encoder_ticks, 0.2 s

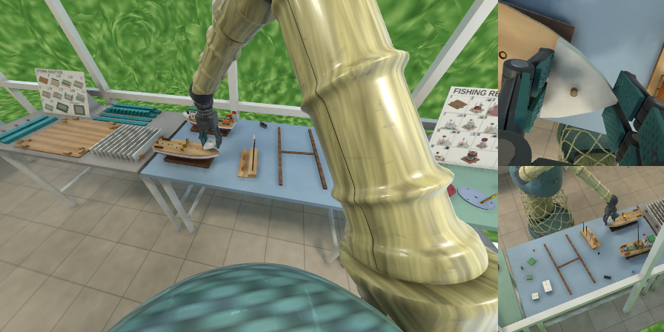R joints 137 -10 21 88 -10 -49 49, 785 56 936, 1 -1 -100, -34 -94 1, 57. Torso joints 557. Base. Camera 130 -12 1408, 70 -12 -71, -16 -99 0
3610,1936,2286,3053,1930,1494,2602,57,557,0,0,2048

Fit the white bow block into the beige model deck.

3605,1925,2282,3064,1939,1515,2622,48,557,0,0,2048
